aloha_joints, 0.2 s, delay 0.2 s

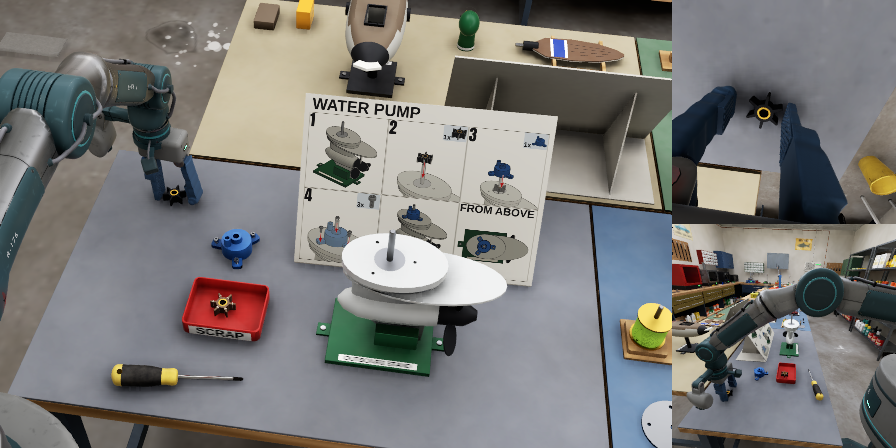R joints -19 74 54 -1 52 5, 718 230 14, 0 -1 -100, -24 97 -1, 56. Torso joints 267. Base. Camera -182 -582 1192, 61 30 -73, 47 -88 3
[-0.325, 1.296, 0.936, -0.009, 0.908, 0.084, 0.63, 0.267, 0.000, 0.000, 0.000]

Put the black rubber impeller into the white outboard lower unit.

[-0.321, 1.300, 0.937, -0.008, 0.902, 0.080, 0.39, 0.267, 0.000, 0.000, 0.000]
